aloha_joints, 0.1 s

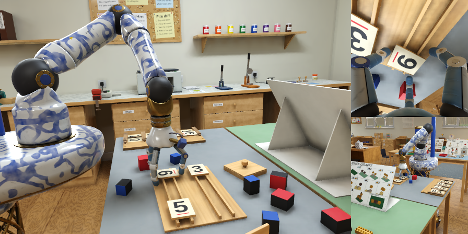R joints -18 56 -59 132 79 47 105, 337 -181 785, 0 1 -100, -91 42 1, 92, tips 0 -54 146, 47 28 147, -47 27 147. Torso joints 521. Base. Camera -24 -777 1118, 56 80 -23, 81 -58 -4
[-0.308, 0.972, -1.029, 2.303, 1.374, 0.813, 1.831, 0.65, 0.000, -0.054, 0.146, 0.047, 0.028, 0.147, -0.047, 0.027, 0.147, 0.521, 0.000, 0.000, 0.000]

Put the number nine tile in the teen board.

[-0.307, 0.973, -1.026, 2.301, 1.379, 0.811, 1.829, 0.58, 0.000, -0.048, 0.146, 0.043, 0.024, 0.146, -0.043, 0.025, 0.147, 0.521, 0.000, 0.000, 0.000]
